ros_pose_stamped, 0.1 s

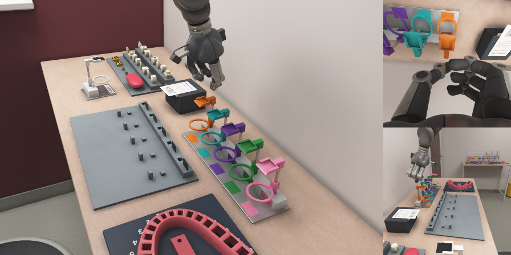R 701 343 1048, 25 21 -94, -57 82 3, 0, tips 0 0 175, 30 12 134, 0 17 138, -30 13 134. Base. Camera 722 -516 1463, -8 83 -56, 99 12 4
pose: {position: {x: 0.7012, y: 0.3426, z: 1.0480}, orientation: {x: -0.292, y: 0.942, z: 0.064, w: 0.153}}
gripper: {position: 0.0000}
thumb: {thumb_x: 0.0000, thumb_y: 0.0002, thumb_z: 0.1749}
index: {index_x: 0.0303, index_y: 0.0123, index_z: 0.1339}
middle: {middle_x: 0.0000, middle_y: 0.0173, middle_z: 0.1383}
ring: {ring_x: -0.0303, ring_y: 0.0126, ring_z: 0.1338}
base: {forward: 0.0000, left: 0.0000, turn_left: 0.000}

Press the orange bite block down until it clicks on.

pose: {position: {x: 0.7012, y: 0.3426, z: 1.0479}, orientation: {x: -0.292, y: 0.942, z: 0.064, w: 0.153}}
thumb: {thumb_x: 0.0000, thumb_y: -0.0008, thumb_z: 0.1749}
index: {index_x: 0.0303, index_y: 0.0145, index_z: 0.1318}
middle: {middle_x: 0.0000, middle_y: 0.0167, middle_z: 0.1341}
ring: {ring_x: -0.0303, ring_y: 0.0140, ring_z: 0.1327}
